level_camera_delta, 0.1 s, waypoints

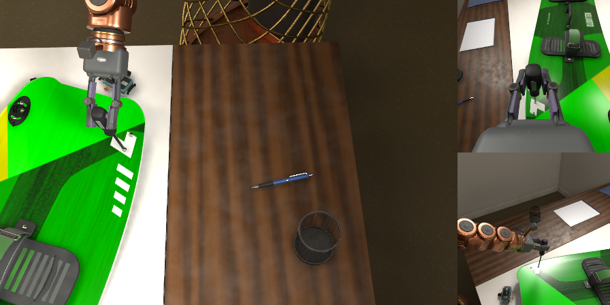R -247 862 513, -10 52 -85, -99 3 14, 26. Camera 1082, -1 89 46, 100 1 0

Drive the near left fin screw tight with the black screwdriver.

R500501500500500500474
